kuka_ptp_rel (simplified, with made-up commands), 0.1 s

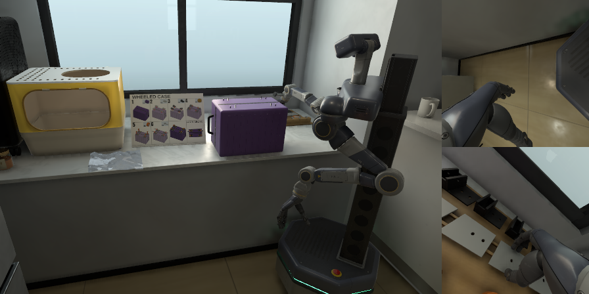R joints 49 73 -33 24 26 -57 9, 599 -665 708, 0 0 -100, 73 -69 0, 43, tips 15 18 125, 24 74 125, 6 77 126, -10 41 57, -21 40 52. L joints -13 -57 17 129 0 -63 -1, 128 305 540, -44 26 -86, -90 -4 44, 96, tips 15 12 123, 21 -106 124, 4 -106 125, -13 -107 122, -28 -104 102. Torso joints 364. Base. Camera -120 1413 1392, 46 -79 -41, -86 -51 3

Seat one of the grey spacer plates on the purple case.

R: PTP_REL {A1 0.03, A2 0.09, A3 0.02, A4 0.08, A5 0.00, A6 -0.16, A7 -0.01}
R: GRIP(28.4)
